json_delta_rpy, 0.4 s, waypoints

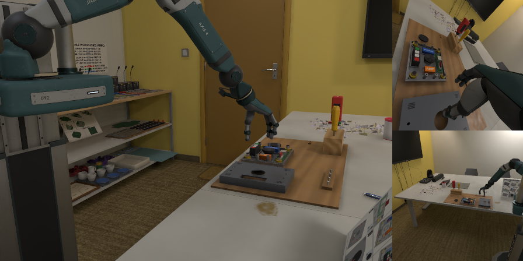R 416 564 147, 0 1 -100, 56 83 0, 69, tips 15 5 125, 24 89 126, 6 89 126. Base. Camera 891 -427 416, -58 78 -22, 80 60 -1

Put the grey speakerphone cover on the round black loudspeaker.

{"arm": {"position": {"x": 62.9, "y": -13.9, "z": -49.9}, "rotation": {"roll": 5.0, "pitch": 12.2, "yaw": -23.2}, "grip": 0.98, "thumb": {"thumb_x": 1.1, "thumb_y": -13.2, "thumb_z": -0.6}, "index": {"index_x": -0.1, "index_y": 12.7, "index_z": -0.9}, "middle": {"middle_x": 0.0, "middle_y": 12.9, "middle_z": -0.3}}}
